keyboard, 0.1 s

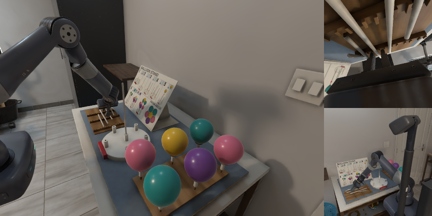R -337 462 883, -39 71 59, -84 -1 -54, 19. Base. Camera 1340, 2 45 90, 100 -5 0

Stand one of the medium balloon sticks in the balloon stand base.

> a1 f1 w1 x1
